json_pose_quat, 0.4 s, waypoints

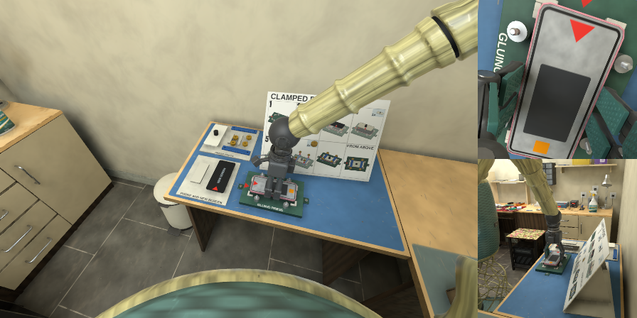R 559 -123 51, 0 0 -100, 96 -26 0, 74. Base. Head 0 46. Camera 131 -1 623, 70 0 -72, 0 -100 0
{"arm": {"position": [0.559, -0.123, 0.051], "rotation": [0.002, -0.795, -0.607, 0.001], "gripper": 0.074}, "base": [0.000, 0.000, 0.000], "head": [0.000, 0.798]}

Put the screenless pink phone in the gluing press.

{"arm": {"position": [0.559, -0.124, 0.042], "gripper": 0.063}, "base": [0.000, 0.000, 0.001]}
